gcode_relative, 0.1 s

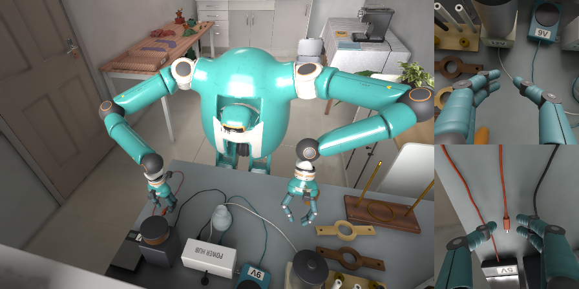R 398 -244 34, 4 -1 -100, 11 99 -1, 33, tips 0 -26 145, 12 24 147, -12 25 146. L 401 253 128, 43 2 -90, 2 -100 -1, 21, tips 0 20 146, 12 -18 147, -12 -18 147. Base. Camera 881 147 828, -73 -23 -65, -26 96 -5

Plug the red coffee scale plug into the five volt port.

T1 G91 G1 X0.2 Y-0.1 Z-5.9 A-0.2 B0.1 C0.2 S25.9
T1 M100 (thumb) 0.0 1.6 0.0
T1 M100 (index) 0.0 -1.8 0.0
T1 M100 (middle) 0.0 -1.5 0.0
T2 G91 G1 X0.0 Y0.0 Z0.0 A0.0 B0.0 C0.0 S20.7
